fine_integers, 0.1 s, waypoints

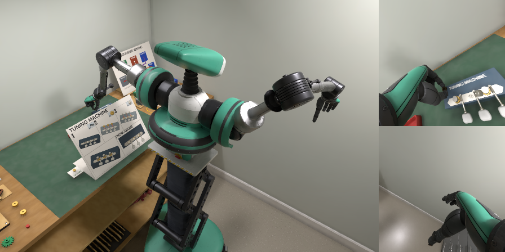R 391 -450 418, 0 0 -100, 100 0 0, 96, tips 15 -12 123, 21 106 124, 4 106 125, -13 107 122, -28 104 102. L 44 800 60, -2 6 -100, 16 -98 -6, 2, tips 16 -36 124, 15 -61 126, 7 -45 63, -10 -43 56, -22 -42 51. Base. Camera -755 -535 1092, 64 45 -62, 60 -80 5
39088,-45015,41849,-22188,-22200,26,9600,1493,-1203,12306,2111,10564,12424,394,10632,12533,-1255,10668,12163,-2816,10435,10223,4371,79994,6004,-30679,-2542,237,218,1612,-3563,12419,1541,-6065,12572,672,-4497,6298,-994,-4287,5567,-2185,-4158,5087,0,0,0

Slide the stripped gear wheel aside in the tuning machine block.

39053,-45029,41796,-22214,-22205,-3,9600,1492,-1200,12307,2112,10562,12425,393,10631,12533,-1256,10666,12164,-2816,10434,10224,4360,79996,5616,-30640,-2408,205,0,1631,-4890,11948,1831,-4606,12096,668,-4509,6307,-1007,-4315,5556,-2092,-4022,5224,14,2,-2
